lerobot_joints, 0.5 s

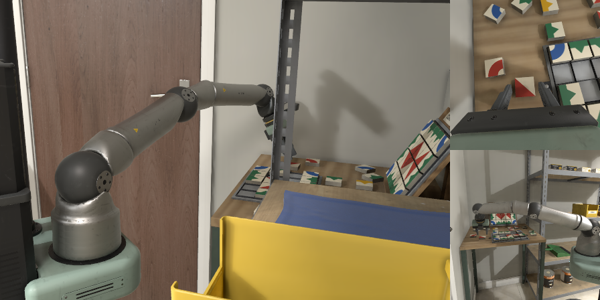R joints -31 69 -45 35 14 72 -112, 785 138 42, 28 -41 -87, -83 -56 0, 56. Torso joints 405. Base. Camera -231 -885 443, 56 78 -27, 82 -58 3
{"j1.pos": -30.7, "j2.pos": 69.1, "j3.pos": -44.7, "j4.pos": 35.2, "j5.pos": 13.6, "j6.pos": 72.1, "j7.pos": -111.8, "grip.pos": 51, "t1.pos": 405.2, "forward.pos": 0.0, "left.pos": 0.0, "turn_left.pos": 0.0}

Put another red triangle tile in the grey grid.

{"j1.pos": -31.0, "j2.pos": 70.2, "j3.pos": -44.3, "j4.pos": 36.4, "j5.pos": 13.5, "j6.pos": 70.0, "j7.pos": -111.1, "grip.pos": 51, "t1.pos": 405.2, "forward.pos": -0.1, "left.pos": 0.1, "turn_left.pos": 0.0}
